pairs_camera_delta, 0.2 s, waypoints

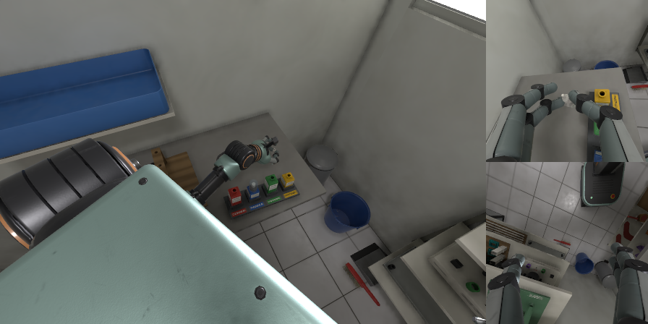R 516 358 368, 0 57 82, -77 -53 37, 126, tips 0 -75 146, 12 74 147, -12 74 147. L 124 -45 804, 57 -11 82, 44 87 -20, 10, tips 0 11 146, 12 -23 146, -12 -11 144. Base. Head 40 55. Camera 875, 0 -57 -82

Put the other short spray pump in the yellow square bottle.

R: position x=+0 y=+0 z=+0 rotation rx=+0.0 ry=-0.1 rz=+0.0 index index_x=+0 index_y=+0 index_z=+0 middle middle_x=+0 middle_y=+0 middle_z=+0 | L: position x=+51 y=+26 z=-5 rotation rx=+2.4 ry=+6.3 rz=+7.1 grip=-10 thumb thumb_x=+0 thumb_y=-6 thumb_z=-2 index index_x=+0 index_y=+0 index_z=+0 middle middle_x=+0 middle_y=+7 middle_z=-3 | base forward=+0 left=+0 turn_left=+0.0 | head pan=-0.1 tilt=+0.0
